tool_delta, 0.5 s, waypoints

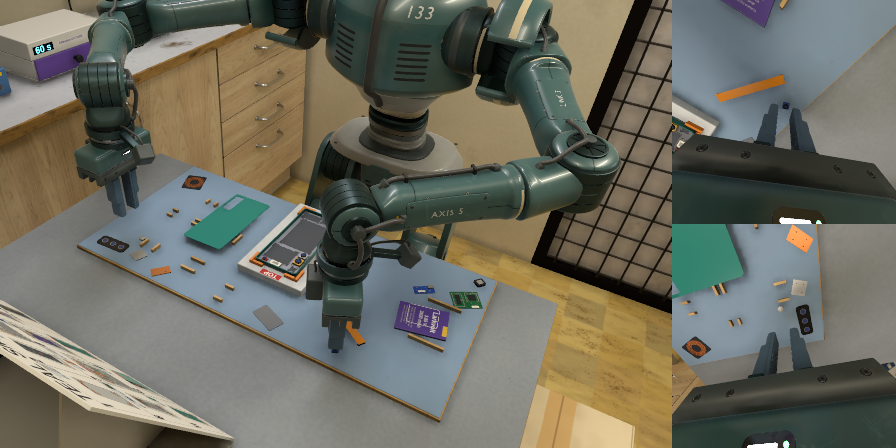R -307 545 724, 0 100 0, -47 0 -88, 18. L 43 574 497, 0 100 0, 0 0 -100, 18. Base. Camera 616, 5 61 79, 100 -8 0

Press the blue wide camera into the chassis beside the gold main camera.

R500500500 L502504508499500500500 B500500500
